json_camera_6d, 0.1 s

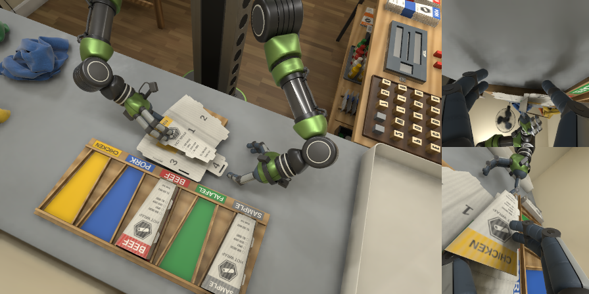R -150 -34 668, 71 70 2, -14 18 -97, 38, tips 0 -55 145, 12 -1 140, -12 1 141. L 65 44 711, -54 -9 84, -61 72 -32, 91, tips 0 54 146, 12 -53 147, -12 -54 147. Base. Camera 676, 7 -44 -89
{"right": {"position": [-0.150, -0.034, 0.668], "rotation": [0.689, -0.689, -0.225, -0.142, 0.177, -0.974], "gripper": 0.038, "thumb": [0.000, -0.055, 0.145], "index": [0.012, -0.001, 0.140], "middle": [-0.012, 0.001, 0.141]}, "left": {"position": [0.065, 0.044, 0.711], "rotation": [0.575, 0.687, 0.444, -0.614, 0.721, -0.321], "gripper": 0.091, "thumb": [0.000, 0.054, 0.146], "index": [0.012, -0.053, 0.147], "middle": [-0.012, -0.054, 0.147]}, "base": [0.000, 0.000, 0.000]}

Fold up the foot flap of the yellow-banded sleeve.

{"right": {"position": [-0.150, -0.034, 0.671], "rotation": [0.691, -0.688, -0.222, -0.140, 0.174, -0.975], "gripper": 0.039, "thumb": [0.000, -0.061, 0.144], "index": [0.012, 0.000, 0.140], "middle": [-0.012, -0.009, 0.134]}, "left": {"position": [0.065, 0.043, 0.711], "rotation": [0.575, 0.687, 0.445, -0.614, 0.721, -0.320], "gripper": 0.090, "thumb": [0.000, 0.055, 0.146], "index": [0.012, -0.053, 0.147], "middle": [-0.012, -0.053, 0.147]}, "base": [0.000, 0.000, 0.000]}
